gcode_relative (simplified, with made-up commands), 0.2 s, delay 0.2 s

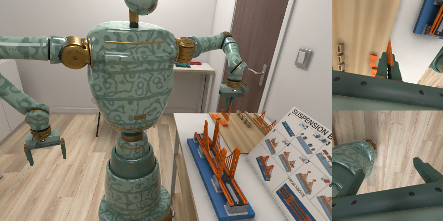R 152 -398 790, 0 0 -100, 0 -100 0, 110. L 238 435 945, -1 1 -100, -29 -96 -1, 4. Base. Camera 965 -249 1376, -81 38 -44, 40 92 5

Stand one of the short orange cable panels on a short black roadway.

T2 G91 G1 X24.2 Y-47.3 Z4.0 A-0.2 B0.2 C0.6 S5.4
